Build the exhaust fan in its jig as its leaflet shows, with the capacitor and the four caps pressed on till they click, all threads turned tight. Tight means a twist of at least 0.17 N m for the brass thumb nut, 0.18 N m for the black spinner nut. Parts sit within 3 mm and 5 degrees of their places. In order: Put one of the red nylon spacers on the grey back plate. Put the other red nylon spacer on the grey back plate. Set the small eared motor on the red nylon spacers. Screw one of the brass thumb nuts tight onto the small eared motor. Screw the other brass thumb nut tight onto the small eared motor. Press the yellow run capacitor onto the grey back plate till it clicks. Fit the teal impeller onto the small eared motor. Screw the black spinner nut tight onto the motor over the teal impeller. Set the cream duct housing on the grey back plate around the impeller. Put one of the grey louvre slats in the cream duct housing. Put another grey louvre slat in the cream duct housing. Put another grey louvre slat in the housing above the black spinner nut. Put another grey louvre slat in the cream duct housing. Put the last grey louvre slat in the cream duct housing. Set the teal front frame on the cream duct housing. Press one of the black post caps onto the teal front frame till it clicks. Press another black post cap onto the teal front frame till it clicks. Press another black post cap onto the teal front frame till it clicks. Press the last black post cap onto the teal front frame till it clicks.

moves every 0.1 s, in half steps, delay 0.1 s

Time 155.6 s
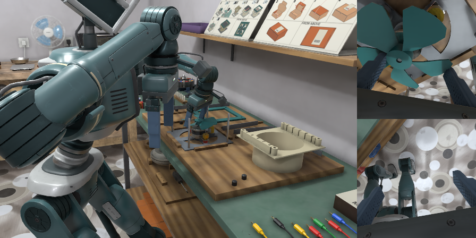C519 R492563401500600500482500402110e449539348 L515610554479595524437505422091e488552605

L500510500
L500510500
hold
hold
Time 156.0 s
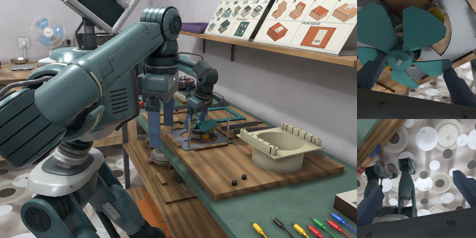C519 R492563401500600500482500402110e449539348 L515612554479595524437505422091e488553605

hold
L500500500500500500513
hold
hold
hold
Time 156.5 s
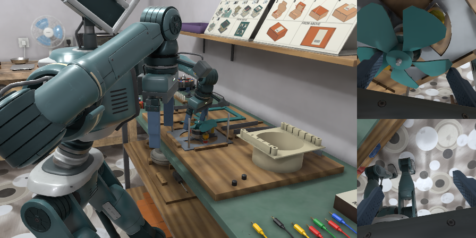C519 R492563401500600500482500402110e449539348 L515612554479595524437505422104e488553604

L500488500
L502468501
L504450517497508497500
L510442542492520494500
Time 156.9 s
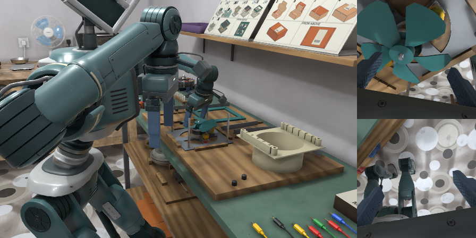C519 R492563401500600500482500402110e449539348 L515608554479595524437505423104e488552605

L512442570488530493500
L515446588486540491500
L516456599482546490500
L517468605481548492500e404526516
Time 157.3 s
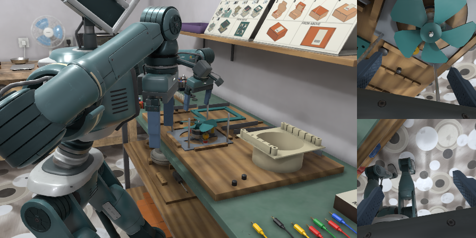C519 R492563401500600500482500402110e449539348 L518596569490598518420503440104e473552610

L515486598482546493500e421532507
L514506584485542496500e442524504
L512536564487534497500
L506572549491524498500
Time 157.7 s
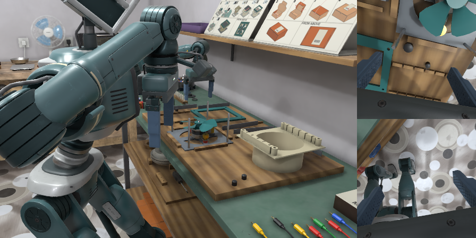C519 R492563401500600500482500402110e449539348 L521595588499600506406501467104e456558613

L503592537494518498500
L503594528496514499500
L502578520497510500500e493504499
L501556511
